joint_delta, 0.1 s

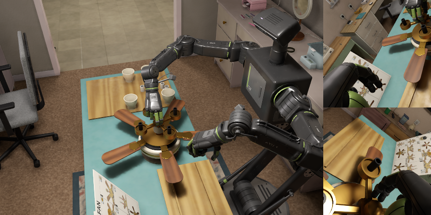R joints 92 30 -93 76 118 -62 -47, 523 -59 211, -1 0 -100, 8 100 0, 39, tips 15 20 124, 24 73 125, 7 74 125, -10 41 66, -21 39 59. L joints 121 77 -96 102 107 -76 -7, 433 345 368, 0 -1 -100, -82 57 0, 49, tips 15 -15 124, 24 -78 125, 6 -79 126, -9 -40 66, -22 -39 60. Torso joints 460. Base. Camera 709 1088 1220, -14 -77 -63, -98 21 -4

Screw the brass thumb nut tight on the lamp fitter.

R479412535332569312212501t500500500i500500500m500500500r500500500l500500500 L500501500500500500500501t500501500i500500500m500499500r500500500l500500499 B500500500
